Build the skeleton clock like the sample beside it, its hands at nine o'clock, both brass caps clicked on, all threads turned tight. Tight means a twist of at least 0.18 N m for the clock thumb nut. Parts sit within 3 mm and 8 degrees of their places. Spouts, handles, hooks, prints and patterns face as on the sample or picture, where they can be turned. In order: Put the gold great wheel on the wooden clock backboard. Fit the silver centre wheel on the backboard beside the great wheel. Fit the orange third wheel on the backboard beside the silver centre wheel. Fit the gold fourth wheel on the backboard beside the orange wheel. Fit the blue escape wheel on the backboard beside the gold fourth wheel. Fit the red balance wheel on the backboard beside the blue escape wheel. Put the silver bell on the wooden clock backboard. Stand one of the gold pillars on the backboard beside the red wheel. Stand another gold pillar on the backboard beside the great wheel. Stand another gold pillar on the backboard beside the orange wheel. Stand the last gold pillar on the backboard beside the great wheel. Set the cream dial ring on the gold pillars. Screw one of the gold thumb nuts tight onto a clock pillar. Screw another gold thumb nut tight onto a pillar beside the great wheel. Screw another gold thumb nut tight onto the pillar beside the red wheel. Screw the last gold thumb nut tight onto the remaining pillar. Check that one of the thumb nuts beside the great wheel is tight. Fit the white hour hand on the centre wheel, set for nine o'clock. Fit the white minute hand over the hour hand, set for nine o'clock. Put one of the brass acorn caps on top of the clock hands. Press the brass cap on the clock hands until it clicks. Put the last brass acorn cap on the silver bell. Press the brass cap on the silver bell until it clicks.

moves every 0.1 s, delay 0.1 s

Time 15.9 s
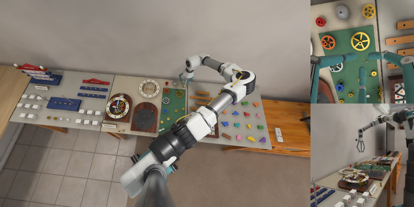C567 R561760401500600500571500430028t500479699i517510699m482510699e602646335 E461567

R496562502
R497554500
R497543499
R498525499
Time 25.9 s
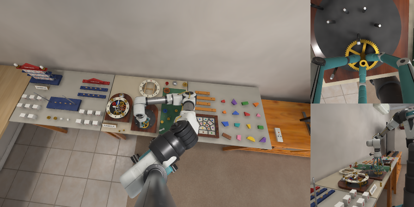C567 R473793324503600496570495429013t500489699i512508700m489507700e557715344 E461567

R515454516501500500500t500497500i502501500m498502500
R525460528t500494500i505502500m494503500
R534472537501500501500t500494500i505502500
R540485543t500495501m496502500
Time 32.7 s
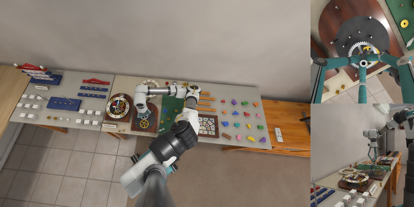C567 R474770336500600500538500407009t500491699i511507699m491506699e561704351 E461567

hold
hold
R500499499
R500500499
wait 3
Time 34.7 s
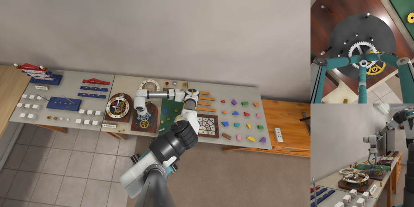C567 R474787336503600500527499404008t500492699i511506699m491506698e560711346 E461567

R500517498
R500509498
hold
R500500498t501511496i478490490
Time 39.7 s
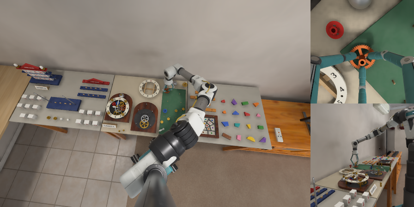C567 R527799410500600500526500404028t500480700i518510699m483510700e580692346 E461567

hold
hold
Rt500504500i498499500m502498500
Rt500506500i496498500m504497500
Rt500506500i496498500
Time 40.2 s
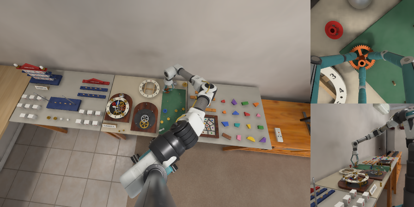C567 R527799410500600500526500404023t500483700i516509699m484509700e580692346 E461567

Rt500506500i496498500m504498500
Rt500506500i496498500m504498500
Rt500506500i496498500m504498500
Rt500501500i496498500m504497500
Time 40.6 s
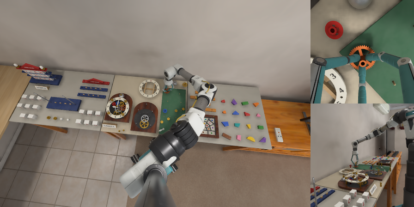C567 R527799410500600500526500404012t500489700i512507700m488507700e580692346 E461567

Rt500503499i498498499m503498499
Rt500507497i493496497m508495497
Rt500508497
hold
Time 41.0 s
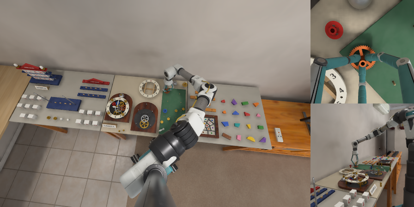C567 R527799410500600500526500404011t500490700i511506699m489506700e580692346 E461567

hold
R499490498500501500500t500510497i489493496m513492495
R497482494500503500500t500515494i483490492m519489491
R490473483500508500500t500515494i482489492m520488491
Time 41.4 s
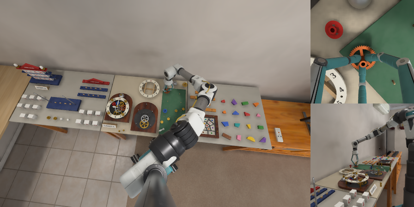C567 R527797410500600500526500403009t500491699i510506699m489507700e580691346 E461567

R483471469500514500500i482490492m520488490
R475472456500519500500
R470476448500522500500m519487491
R467479444500524500500
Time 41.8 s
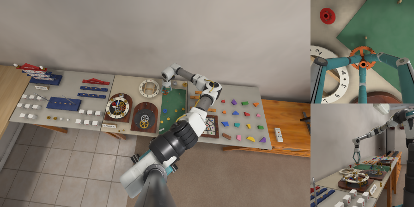C567 R520788399500600500508500400008t500492699i510505699m489507699e585686345 E461567

R467482443499526500500
R467484443499527500500
R467485443499528500500i482492493
R466485442499528500500
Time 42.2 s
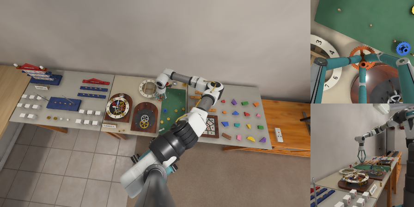C567 R507781376500600500472500404008t500492699i510506699m489507700e587685344 E461567

R466485442499528500500
R466486442500527501500
R466488443500526500500
R467494443500525500500
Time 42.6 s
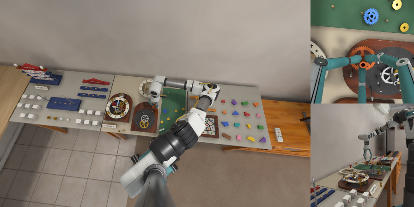C567 R495777356500600501442500419008t500492699i509507699m488506700e582692345 E461567

R468501446499523500500i483490493m521489491
R475510457499519500500
R484516471499514500500
R492515485500508500500
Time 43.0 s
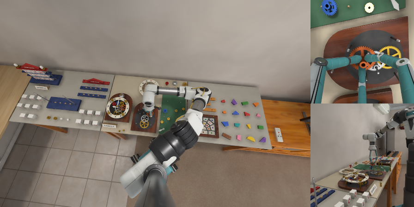C567 R486780340500600500424500435008t500492699i509506699m489506700e574703344 E461567

R497509493500504500500
R499503497
Rt500513496
hold
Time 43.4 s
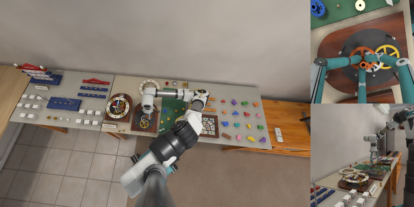C567 R485782339500600500421500438008t500492699i509506699m489506700e574705343 E461567

hold
R501501499500494503500
R501503499500488506500
R502505499500486507500t499513495m522489490
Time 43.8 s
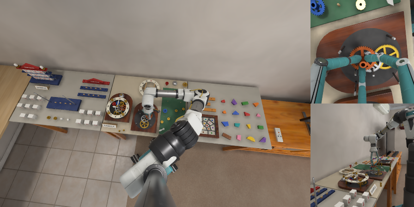C567 R485783339498600500424499435008t500492699i509506699m489506700e574705343 E461567

R502506499500487507500
R501506499
R500507499500496502500
R500509499
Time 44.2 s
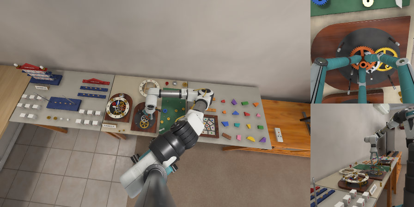C567 R485786339491600499434493425008t500492699i509506699m489507699e579701342 E461567

R500512499
R500517499e501501499
R500520498
R499519499
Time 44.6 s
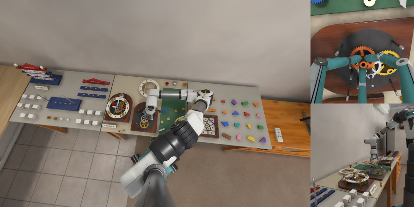C567 R485791339491600499434493425008t500492699i509506699m489507699e579702341 E461567

R499514498
R500508499
hold
hold
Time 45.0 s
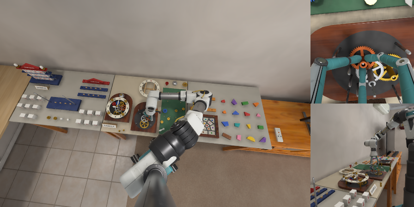C567 R485796339491600499434493425008t500492699i509506699m489507699e578704341 E461567

R500499498
hold
Rt499509497i486494495m517491493
R500498499t500503499i495498498m506497498
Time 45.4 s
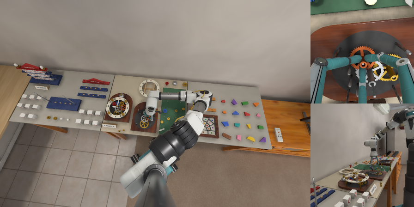C567 R485796339491600499434493425009t500492699i509506699m489507700e578704341 E461567

R500495499t500499500i501500500m499500500
R500485499t500499500i501500500m499501500
R501474501t500498500i502501500m499501500
R511468511t500498500i502501500m499501500
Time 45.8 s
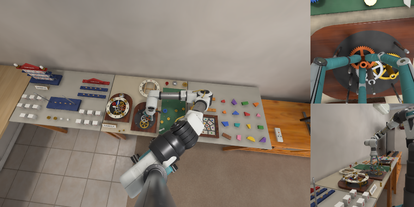C567 R486791339491600499434493425013t500490699i511507699m487508700e579702341 E461567

R523468522500500499500t500493500i505503500m496502500
R535476533t500491500i506503500m495503500
R541485539500500499500t500492500m497502499
R543493542501500499500
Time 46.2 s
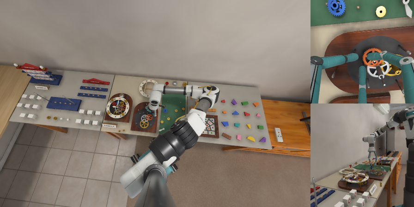C567 R496783350492600499434494425027t500481699i517510699m483511700e588689342 E461567

R543497543
R543500543501500498500
R544501543
R544502542
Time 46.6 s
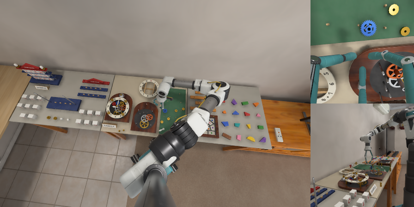C567 R512783366494600499434495425028t500480699i517511699m483511699e595676341 E461567

R544501543501500499500
R544501542501500498500
R544501543
R544501542501500498500
